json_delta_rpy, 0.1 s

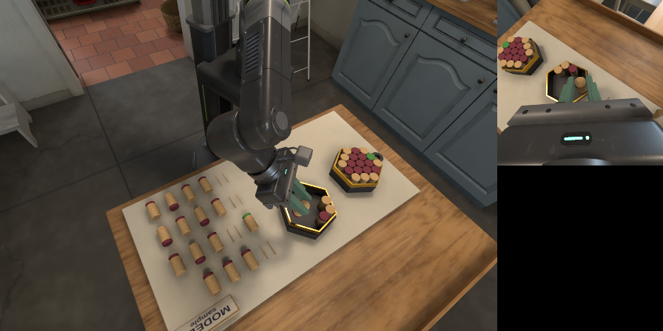R 520 -421 136, 63 26 -73, 39 -92 0, 22. Base. Camera 565 -695 632, -32 45 -83, 77 63 4

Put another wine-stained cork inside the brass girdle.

{"arm": {"position": {"x": 9.6, "y": 4.2, "z": -4.9}, "rotation": {"roll": 2.3, "pitch": -3.6, "yaw": -0.1}, "grip": 0.00}}
